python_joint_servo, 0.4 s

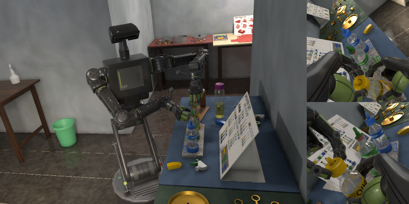R joints 42 -15 -92 88 -30 -78 156, 380 294 911, 42 84 -34, 90 -45 1, 47, tips 15 14 124, 24 76 126, 6 76 125, -10 43 56, -22 42 51. L joints 109 89 -105 131 84 -58 15, 381 299 987, 0 1 -100, -87 48 1, 27, tips 15 -25 124, 24 -67 126, 6 -67 125, -9 -40 59, -21 -39 54. Torso joints 405. Base. Camera 1625 -309 1642, -88 25 -41, 33 94 -11
right.servo_j([0.729, -0.256, -1.611, 1.537, -0.516, -1.368, 2.716])
right.gripper.move(0.047)
right.move_thumb(0.015, 0.014, 0.124)
right.move_index(0.024, 0.076, 0.126)
right.move_middle(0.006, 0.076, 0.125)
right.move_ring(-0.010, 0.043, 0.056)
right.move_little(-0.022, 0.042, 0.051)
left.servo_j([1.907, 1.558, -1.828, 2.278, 1.469, -1.006, 0.254])
left.gripper.move(0.027)
left.move_thumb(0.015, -0.025, 0.124)
left.move_index(0.024, -0.067, 0.126)
left.move_middle(0.006, -0.067, 0.125)
left.move_ring(-0.009, -0.040, 0.059)
left.move_little(-0.021, -0.039, 0.054)
torso.move(0.405)
base.move(0.000, 0.000, 0.000)

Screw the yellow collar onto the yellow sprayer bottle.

right.servo_j([0.729, -0.256, -1.611, 1.536, -0.517, -1.367, 2.717])
right.gripper.move(0.032)
right.move_thumb(0.017, 0.038, 0.120)
right.move_index(0.022, 0.064, 0.124)
right.move_middle(0.006, 0.064, 0.122)
right.move_ring(-0.011, 0.043, 0.056)
right.move_little(-0.021, 0.041, 0.051)
left.servo_j([1.831, 1.444, -1.790, 1.982, 2.056, -1.115, -0.799])
left.gripper.move(0.012)
left.move_thumb(0.016, -0.044, 0.118)
left.move_index(0.023, -0.057, 0.123)
left.move_middle(0.006, -0.056, 0.121)
left.move_ring(-0.010, -0.041, 0.057)
left.move_little(-0.021, -0.040, 0.052)
